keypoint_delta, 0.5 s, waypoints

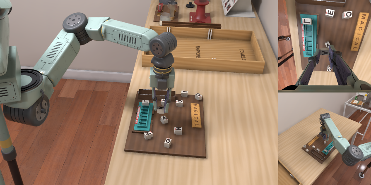R 80 755 1004, 1 100 0, 100 -1 -4, 25. Base. Camera 852, 0 57 82, 100 0 0

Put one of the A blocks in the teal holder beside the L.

R445514573508499502492500497 B500500500
